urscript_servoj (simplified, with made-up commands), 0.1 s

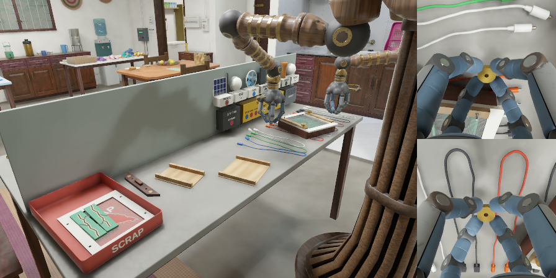R joints 66 77 -105 114 71 -82 -16, 585 -329 870, 0 0 -100, 39 92 0, 22, tips 0 -21 178, 20 0 178, 0 20 178, -21 0 178. L joints 29 98 -122 105 89 -57 -47, 627 106 869, 0 0 -100, 51 86 0, 21, tips 0 21 178, 21 0 178, 0 -20 178, -21 0 178. Torso joints 361. Base. Camera -589 1009 1397, 85 -36 -39, -40 -91 -3
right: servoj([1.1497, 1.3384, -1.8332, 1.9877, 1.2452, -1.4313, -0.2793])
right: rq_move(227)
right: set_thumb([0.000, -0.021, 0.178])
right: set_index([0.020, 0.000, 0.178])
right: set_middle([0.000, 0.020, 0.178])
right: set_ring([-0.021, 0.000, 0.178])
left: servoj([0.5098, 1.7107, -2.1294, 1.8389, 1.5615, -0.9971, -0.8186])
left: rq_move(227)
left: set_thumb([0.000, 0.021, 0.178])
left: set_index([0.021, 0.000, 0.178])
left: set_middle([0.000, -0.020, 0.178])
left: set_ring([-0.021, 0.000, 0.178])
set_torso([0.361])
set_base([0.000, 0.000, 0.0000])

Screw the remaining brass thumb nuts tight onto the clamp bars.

right: servoj([1.1440, 1.3795, -1.8320, 1.9996, 1.2823, -1.4171, -0.4773])
right: rq_move(246)
right: set_thumb([0.000, -0.017, 0.177])
right: set_index([0.013, 0.000, 0.175])
right: set_middle([0.000, 0.014, 0.175])
right: set_ring([-0.014, 0.000, 0.175])
left: servoj([0.5170, 1.7225, -2.1200, 1.8523, 1.5653, -0.9968, -0.5971])
left: rq_move(247)
left: set_thumb([0.000, 0.016, 0.176])
left: set_index([0.014, 0.000, 0.175])
left: set_middle([0.001, -0.013, 0.174])
left: set_ring([-0.015, 0.000, 0.175])
set_torso([0.362])
